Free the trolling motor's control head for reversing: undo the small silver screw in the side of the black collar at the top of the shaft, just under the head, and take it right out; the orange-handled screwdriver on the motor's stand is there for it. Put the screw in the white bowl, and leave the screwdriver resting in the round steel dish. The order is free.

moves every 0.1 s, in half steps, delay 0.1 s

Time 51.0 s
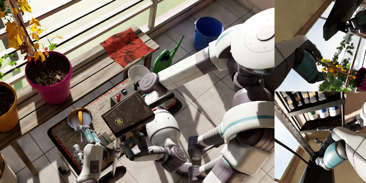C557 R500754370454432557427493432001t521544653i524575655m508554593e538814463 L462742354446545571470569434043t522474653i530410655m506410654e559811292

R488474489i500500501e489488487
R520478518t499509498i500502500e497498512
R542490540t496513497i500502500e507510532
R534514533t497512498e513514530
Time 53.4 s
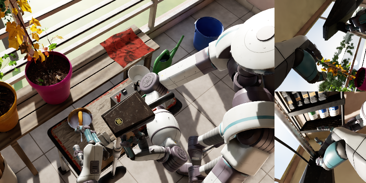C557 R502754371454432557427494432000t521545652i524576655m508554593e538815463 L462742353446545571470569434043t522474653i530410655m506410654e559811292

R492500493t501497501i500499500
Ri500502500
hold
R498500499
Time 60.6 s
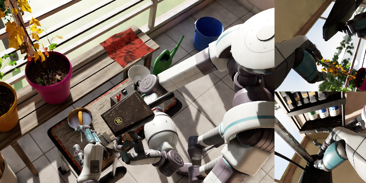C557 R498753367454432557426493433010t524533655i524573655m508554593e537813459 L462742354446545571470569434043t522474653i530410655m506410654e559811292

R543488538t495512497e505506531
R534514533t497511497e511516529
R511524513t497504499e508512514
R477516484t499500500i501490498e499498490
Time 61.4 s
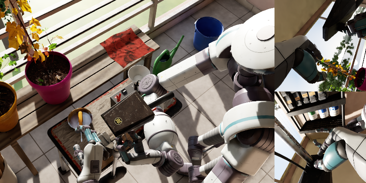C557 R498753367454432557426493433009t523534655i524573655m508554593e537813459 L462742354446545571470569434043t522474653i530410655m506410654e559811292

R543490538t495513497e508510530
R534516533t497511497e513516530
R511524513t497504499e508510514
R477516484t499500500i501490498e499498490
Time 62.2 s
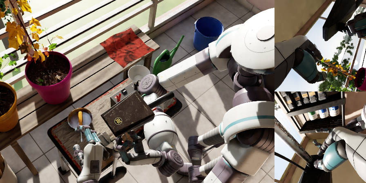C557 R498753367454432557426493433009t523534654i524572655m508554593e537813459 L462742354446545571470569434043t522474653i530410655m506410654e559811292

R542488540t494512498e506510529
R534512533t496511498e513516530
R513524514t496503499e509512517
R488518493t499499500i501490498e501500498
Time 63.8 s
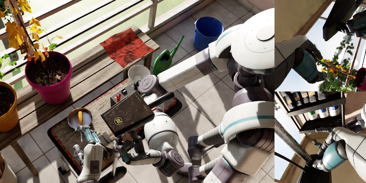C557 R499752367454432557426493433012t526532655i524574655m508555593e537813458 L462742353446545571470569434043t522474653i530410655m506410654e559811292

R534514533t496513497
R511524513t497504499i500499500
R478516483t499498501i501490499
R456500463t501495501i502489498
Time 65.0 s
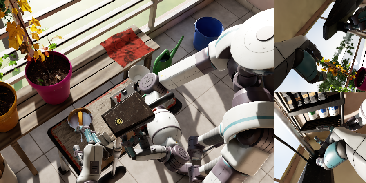C557 R503754371453432556427494432002t520545653i523580656m508554593e538814463 L462742353446545571470569434043t522474653i530410655m506410654e559811292

R464482470i500496499e486482471
R488476489i500500501
R521478516t499509498i500502501
R543492538t496514497i500501500
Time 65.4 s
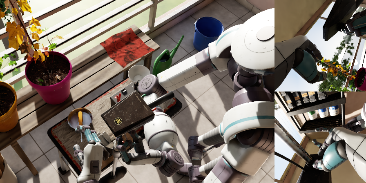C557 R499751367455432557426493433013t524531655i524574655m508554593e536812458 L462742353446545571470569434043t522474653i530410655m506410654e559811292

R535516532t497512497
R511524513e505506515
R477516484t499500500i501490498e494492490
R455500465t501496501i502489498e487484470
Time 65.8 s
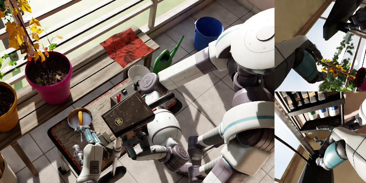C557 R503754371453432556427494432001t520546652i523580656m508554593e538815463 L462742353446545571470569434043t522474653i530410655m506410654e559811292

R463482467i501495499e487484470
R488474489i500501500e492488486
R521476519e500498512
R543488541t493512498e505508531
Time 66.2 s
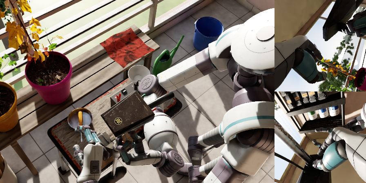C557 R499752367454432557426493433011t527532655i524573655m508555593e536812458 L462742353446545571470569434043t522474653i530410655m506410654e559811292

R536512534t495511497
R512524511
R478516483t499499500i501489498
R454500464t501497501i501488498
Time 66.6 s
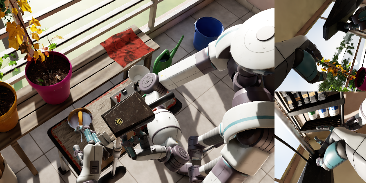C557 R503754371453432556427494432002t520545652i523581656m508554593e538814463 L462742353446545571470569434043t522474653i530410655m506410654e559811292

R462482469i500495499e486480471
R488474489t501501500i500501500e486482488
R522476517t498508498e496496511
R543490538t494512498e508510530
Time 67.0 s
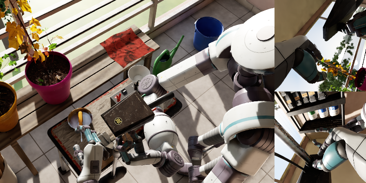C557 R499752367454432557426493433012t527532655i524573655m508555593e536812458 L462742353446545571470569434043t522474653i530410655m506410654e559811292

R536512534t495512497e513514530
R513524514t496504499e509512517
R488520493t499500500i502490498e501504498
R474510481t501497501i502488498e496496486
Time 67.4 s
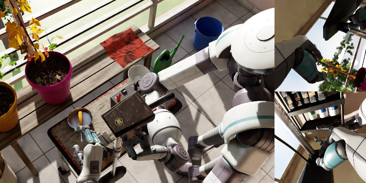C557 R504754371453432556427494432002t520545652i523581656m508554593e538814463 L462742353446545571470569434043t522474653i530410655m506410654e559811292

R479500484
Rt501497501i499500500
hold
R499498502
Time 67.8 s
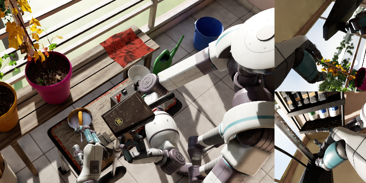C557 R501755369454432557427493432001t521542653i524573655m508554593e538814461 L462742353446545571470569434043t522474653i530410655m506410654e559811292

Ri500501500
hold
R494498494
R485496487
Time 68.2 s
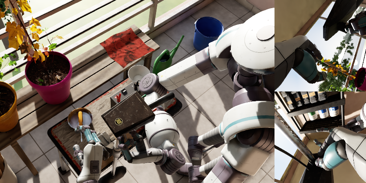C557 R500754369454432557427494432002t521541653i524574655m508554593e537814461 L462742353446545571470569434043t522474653i530410655m506410654e559811292

R482488483
R488474489t500504499
R508472507t499508498
R538482531t495513497e500502523
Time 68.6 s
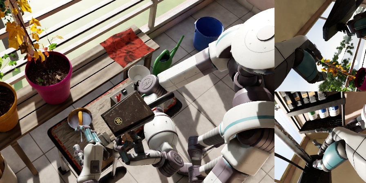C557 R498752366454432557426493433013t527531655i524574655m508555593e537813458 L462742353446545571470569434043t522474653i530410655m506410654e559811292

R541502537t494514497e504508533
R525522524t496507498e509514524
R492522498t498501500e503506502
R461510471t500497501i501488498e494492478
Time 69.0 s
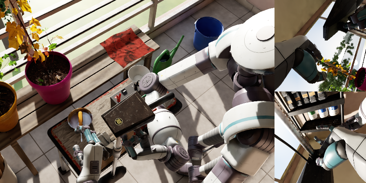C557 R504753371453432556427494432003t520546652i523584656m508554593e538814463 L462742353446545571470569434043t522474653i530410655m506410654e559811292

R456490463t501496501i501491498e488482468
R476476477i500498500e488484477
R505474503i500501500e494494499
R535482532t496511498e503506523
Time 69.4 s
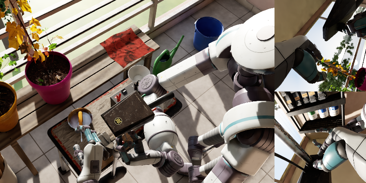C557 R499752366454432557426493433011t526532655i524573655m508554593e536812458 L462742353446545571470569434043t522474653i530410655m506410654e559811292

R540500539t494513497i500502500e510512531
R525522524e512516523
R494522499t497502500e505504503
R463510472t500498501i501488498e494492478
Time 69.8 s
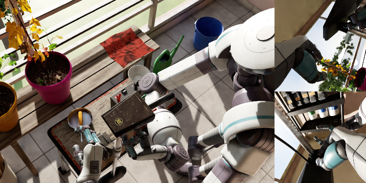C557 R504753371453432556427494432004t521545652i523584656m508555593e538814463 L462742353446545571470569434043t522474653i530410655m506410654e559811292

R456490463t501497501i501491498e488482468
R475478476i500498500e488484477
R505474503i500501501
R535484532t496512498
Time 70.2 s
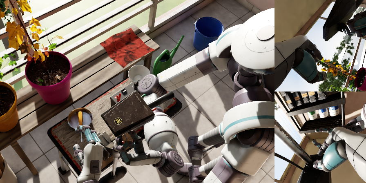C557 R498753366454432557426493433012t525531655i524572654m508554593e536812458 L462742354446545571470569434043t522474653i530410655m506410654e559811292

R540502539t496514497i500501500
R525522524t497507498
R495520497t498503499e502502501
R464510470t500498500i501488497e490488478
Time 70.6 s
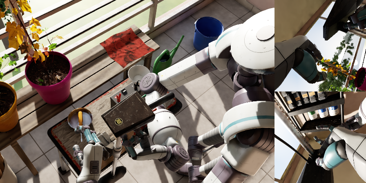C557 R504753371453432556427494432003t521546652i523583657m508554593e538814463 L462742353446545571470569434043t522474653i530410655m506410654e559811292

R456490463t501496501i501491498
R474476478t501496501i500498500
R504474505i500501500
R534482533t496511498
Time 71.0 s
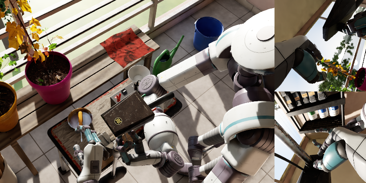C557 R499753366454432557426493433010t525532655i524572654m508554593e537812458 L462742353446545571470569434043t522474653i530410655m506410654e559811292

R539500541t495513497i500502500e506510534
R524522526t497507499e508510523
R494520499t498503499i501494499e501502503
R461510471t500498501i501488498e494492478
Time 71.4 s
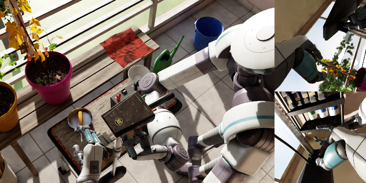C557 R504753371453432556427494432004t521545652i523584656m508555593e538814463 L462742353446545571470569434043t522474653i530410655m506410654e559811292

R456490463t501496501i501491499e488484468
R475476476i500498500e488484477
R505474503i500501500e494492499
R537482533t495510498e503504523
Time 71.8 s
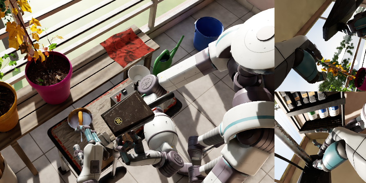C557 R499753366454432557426493433011t527532655i524573655m508555593e536812458 L462742353446545571470569434043t522474653i530410655m506410654e559811292

R542498540t493512497
R524522526i500501500
R498522503t497502499i501494499
R478514485t500498501i502488498
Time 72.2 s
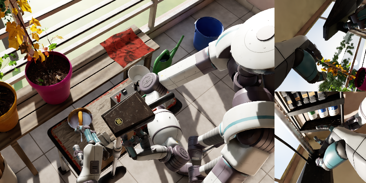C557 R504753371453432556427494432004t520544652i523584657m508554593e538814463 L462742353446545571470569434043t522474653i530410655m506410654e559811292

R476504482t501497501i501490498
R485500489i500497499
R495500497i500501500
hold
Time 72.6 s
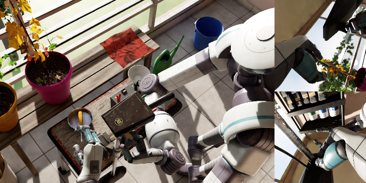C557 R500755369454432557427493432001t521542653i524572654m508554593e538814461 L462742353446545571470569434043t522474653i530410655m506410654e559811292

hold
R489496491
R480492482e490486485
R484480484e488484484
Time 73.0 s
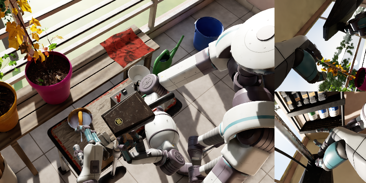C557 R500754368454432557427494432003t521541653i524574655m508554593e537814460 L462742354446545571470569434043t522474653i530410655m506410654e559811292

R496472495e489486491
R523478520t496510498e498500511
R544488539t493513497e506510529
R535512532t494512497e512514528
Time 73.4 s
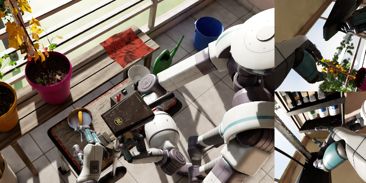C557 R501751369454432557426493433004t523539654i524574655m508555593e536812459 L462742353446545571470569434043t522474653i530410655m506410654e559811292

R512524511t496503500e508510514
R478516483t499499501i501490498e499498490
R455502465t502496501i501489498e491488472
R465482468e486482471
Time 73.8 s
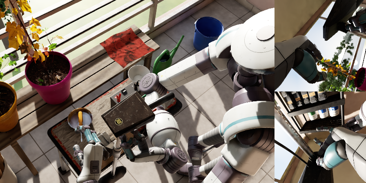C557 R501754369454432557427494432000t520544653i524575655m508554593e537814462 L462742354446545571470569434043t522474653i530410655m506410654e559811292

R488474489t501502499i500501500
R521478516t499509498
R543492538t496514497
R535516532t497512497
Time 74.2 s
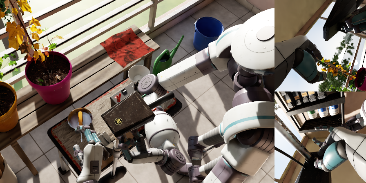C557 R502751368454432557427493433004t524539653i524574655m508555593e536812459 L462742353446545571470569434043t522474653i530410655m506410654e559811292

R511524513e505508515
R477516484t499499500i501490498e494494490
R454500464t501496501i502488498e489484471
R462482469i501495499e487482470
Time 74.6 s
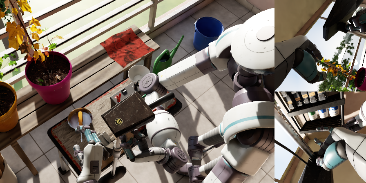C557 R501754369454432557427494432000t521545652i524575655m508554593e537814462 L462742354446545571470569434043t522474653i530410655m506410654e559811292

R490474490t500501500i500500501e491488488
R522478517t497507499i499502500e500500512
R545494538t496509499e509512528
R537514535t496507499i500501500e511516529
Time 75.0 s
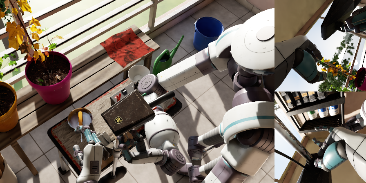C557 R501751368454432557427493432004t523540653i524574655m508554593e536812459 L462742353446545571470569434043t522474653i530410655m506410654e559811292

R511524513t497502500e508512514
R477514484t499499500i501490498e499498490
R455500465t501498500i502488497e491486472
R464482470i501495499e486482471
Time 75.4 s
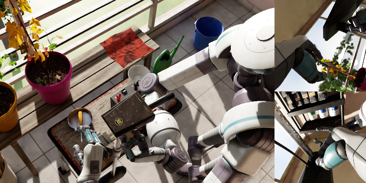C557 R501754369454432557427493432001t520543653i524575655m508554593e537814462 L462742354446545571470569434043t522474653i530410655m506410654e559811292

R488474489t500502499i500501500
R521478516t498509498
R543494538t497512498
R536516534t497510498e511514529
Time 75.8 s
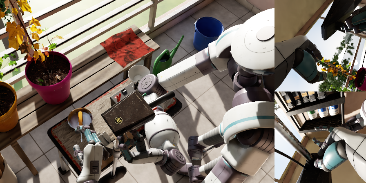C557 R500751367454432557426493433007t524536654i524574655m508554593e536812459 L462742353446545571470569434043t522474653i530410655m506410654e559811292

R513524514t497503499e507508516
R477516484t499499500i501491498e499496490
R455502465t500497501i501489498e489486471
R465482468t501497501
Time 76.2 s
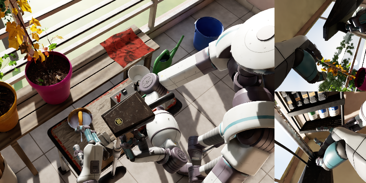C557 R501754369454432557427493432000t521544652i524576655m508554593e538814462 L462742354446545571470569434043t522474653i530410655m506410654e559811292

R488474489t500501500i500499500
R522476517t498508498i500501500
R544494539t497511498
R536514534t496508498e511514529
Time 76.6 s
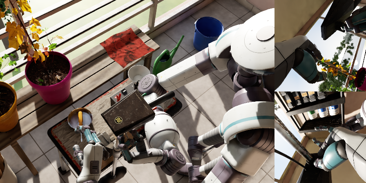C557 R502751368454432557427493432004t523540654i524573654m508554593e536812459 L462742353446545571470569434043t522474653i530410655m506410654e559811292

R513524514i500499500e507508516
R488520493t499499500i501491499e501500498
R475510483t501497501i502489498e496496486
R478500485i501494499
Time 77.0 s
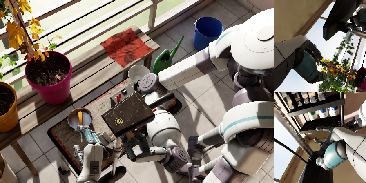C557 R503755370454432557427494432000t520544652i524576655m508554593e538814462 L462742353446545571470569434043t522474653i530410655m506410654e559811292

Ri500499500
Ri499502500
hold
R498500499
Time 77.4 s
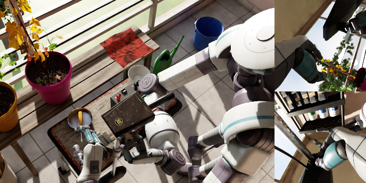C557 R501754368454432557427493432002t521542653i524574655m508554593e537813461 L462742353446545571470569434043t522474653i530410655m506410654e559811292

R489496491
R479492484
R485482487
R498472496
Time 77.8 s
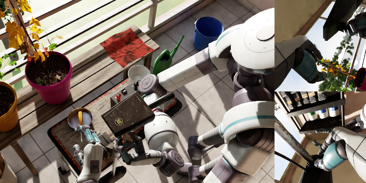C557 R498754366454432557426493433009t523535655i524575655m508554593e537813459 L462742354446545571470569434043t522474653i530410655m506410654e559811292

R523476520t497509498e497496512
R544494539t496510497e504506530
R537514533t495507498
R512524511t496502499
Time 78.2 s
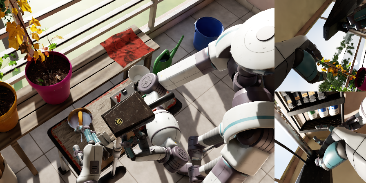C557 R504751371453432557427494432003t522545652i523581656m508554593e537813461 L462742353446545571470569434043t522474653i530410655m506410654e559811292

R478516483t499498500i502490498
R454500464t501497501i502488498
R462482469t502497501i501495499e486480471
R488474489i499500500e488484489
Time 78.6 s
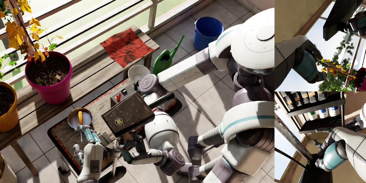C557 R499754367454432557426493433008t521536654i524573655m508554593e537813460 L462742354446545571470569434043t522474653i530410655m506410654e559811292

R521476519t499509499i499502501e496496511
R542496540t498511498e508512530
R536514534t497508498i500501500e511516529
R511524513e508510514
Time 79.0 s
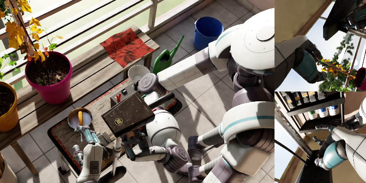C557 R504751370453432557427494432003t523544653i523580657m508554593e537813461 L462742353446545571470569434043t522474653i530410655m506410654e559811292

R477516484t499499500i501491498e499498490
R455500465t501497501i502488498e491486472
R465482468i501495499
R488476489i500499500
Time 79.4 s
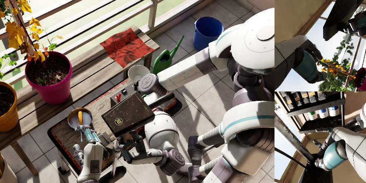C557 R499754367454432557426493433008t523535655i524573655m508554593e537813460 L462742354446545571470569434043t522474653i530410655m506410654e559811292

R521478516t497509498i499502500
R543494538t496512497e506510529
R536514534t496509497e509514528
R514524515t497503499e509510517
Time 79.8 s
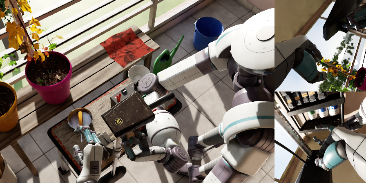C557 R503751369454432557427493432002t523543653i524575655m508554593e537813461 L462742353446545571470569434043t522474653i530410655m506410654e559811292

R490520494t499499500i501491498e504502498
R474508481t501497501i502488498e497496485
R478502483i501492498e495496485
Rt501498501i500499500
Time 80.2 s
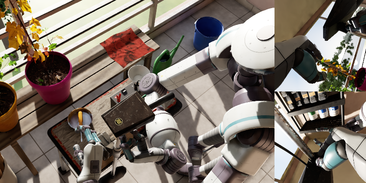C557 R501754369454432557427493432000t521543652i524573655m508554593e537814461 L462742354446545571470569434043t522474653i530410655m506410654e559811292

Ri500502501
hold
R500498500
R488496493
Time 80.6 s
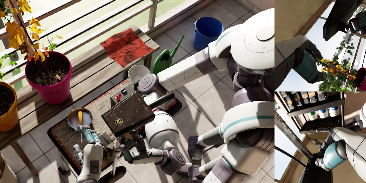C557 R501754368454432557427493432002t521542653i524574655m508554593e537813461 L462742354446545571470569434043t522474653i530410655m506410654e559811292

R478492485
R482482487t500501500
R495472497
R523478520t497509498e497496512
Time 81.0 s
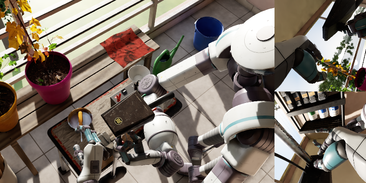C557 R498753366454432557426493433010t524534655i524574655m508554593e536813459 L462742353446545571470569434043t522474653i530410655m506410654e559811292

R545494538t496511498e506508529
R537514533t496508498e511512529
R511524513i500499499
R477516484t499499500i501490497
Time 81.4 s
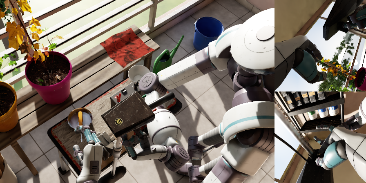C557 R504752371453432556427494432003t521545653i523583657m508554593e537813462 L462742353446545571470569434043t522474653i530410655m506410654e559811292

R455500462t501497501i501488497
R463482467t501496501i500495499
R488474489i500500501e486484488
R521478519t499509498i500502501e493494512
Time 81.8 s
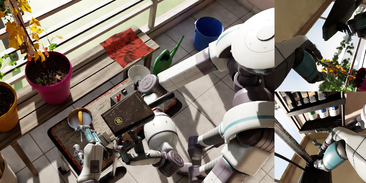C557 R498753366454432557426493433010t523533655i524572654m508554593e537813459 L462742354446545571470569434043t522474653i530410655m506410654e559811292

R544494539t498511497e506510529
R537514533t497508498i500501500e514516529
R514524512e510512515
R488518493t499499501i501490498e502502497
